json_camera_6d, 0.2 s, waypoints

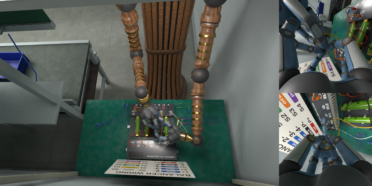R 111 230 1192, 35 83 43, 88 -45 13, 5, tips 0 -12 179, 10 -3 181, 0 13 179, -15 1 181. L 110 251 1204, -91 -17 38, 42 -51 75, 5, tips 0 14 160, 115 0 177, -1 -11 161, -116 0 177. Base. Camera 1466, -10 -39 -92
{"right": {"position": [0.111, 0.230, 1.192], "rotation": [-0.302, -0.330, 0.894, 0.885, -0.446, 0.135], "gripper": 0.005, "thumb": [0.000, -0.012, 0.179], "index": [0.010, -0.003, 0.181], "middle": [0.000, 0.013, 0.179], "ring": [-0.015, 0.001, 0.181]}, "left": {"position": [0.110, 0.251, 1.204], "rotation": [-0.065, -0.843, -0.534, 0.416, -0.510, 0.753], "gripper": 0.005, "thumb": [0.000, 0.014, 0.160], "index": [0.115, 0.000, 0.177], "middle": [-0.001, -0.011, 0.161], "ring": [-0.116, 0.000, 0.177]}, "base": [0.000, 0.000, 0.000]}

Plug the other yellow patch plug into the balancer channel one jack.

{"right": {"position": [0.113, 0.232, 1.193], "rotation": [-0.301, -0.329, 0.895, 0.885, -0.446, 0.133], "gripper": 0.000, "thumb": [0.000, 0.005, 0.168], "index": [-0.020, 0.000, 0.160], "middle": [0.000, -0.012, 0.162], "ring": [0.014, 0.000, 0.161]}, "left": {"position": [0.109, 0.250, 1.205], "rotation": [-0.065, -0.842, -0.535, 0.415, -0.511, 0.753], "gripper": 0.007, "thumb": [0.000, 0.015, 0.160], "index": [0.116, 0.000, 0.177], "middle": [-0.001, -0.012, 0.161], "ring": [-0.116, 0.000, 0.177]}, "base": [0.000, 0.000, 0.000]}
